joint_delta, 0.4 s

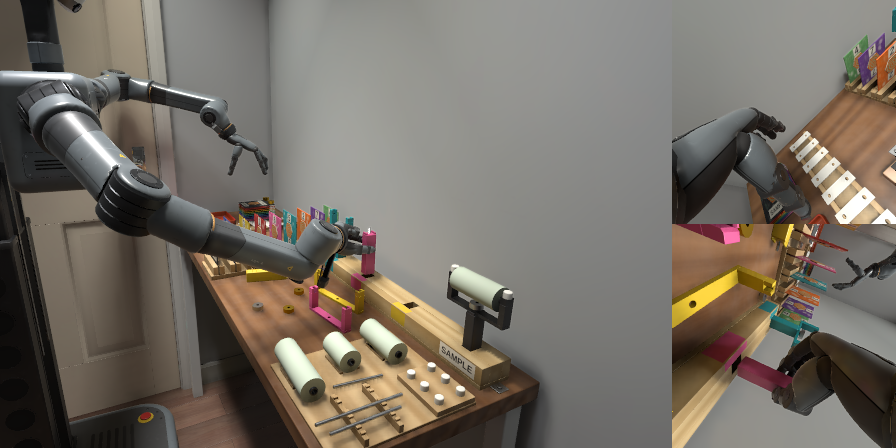R joints 26 62 -50 72 0 31 -18, 696 -328 114, 95 5 -32, -5 100 1, 16, tips 17 30 123, 25 63 124, 6 63 124, -14 43 56. L joints 62 94 -69 106 -99 43 -152, 560 290 208, 0 0 -100, -99 12 0, 96, tips 17 13 122, 29 -106 123, 6 -107 125, -18 -107 121. Torso joints 692. Base. Camera 201 -1204 476, 41 87 -29, 91 -42 2

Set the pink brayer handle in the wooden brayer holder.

R509496488485496508502485t503527490i499486495m500487494r500500500 B500500500
